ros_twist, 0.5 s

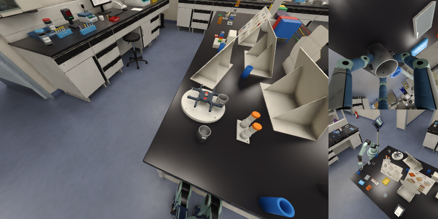R 208 -631 89, 28 -42 -86, 47 -72 51, 50, tips 0 -33 146, 31 17 146, -27 15 145. Base. Head 23 53. Camera 56 239 549, 55 23 -80, 39 -92 0

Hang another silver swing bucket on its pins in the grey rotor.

twist: {linear: {x: 0.000, y: 0.001, z: 0.020}, angular: {x: 0.00, y: 0.00, z: 0.00}}
gripper: {position: 0.035}
thumb: {thumb_x: 0.000, thumb_y: 0.000, thumb_z: 0.000}
index: {index_x: 0.000, index_y: 0.000, index_z: 0.000}
middle: {middle_x: 0.002, middle_y: 0.001, middle_z: 0.002}
cmd_vel: {linear: {x: 0.000, y: 0.000}, angular: {z: 0.000}}
head: {pan: 0.00, tilt: 0.00}
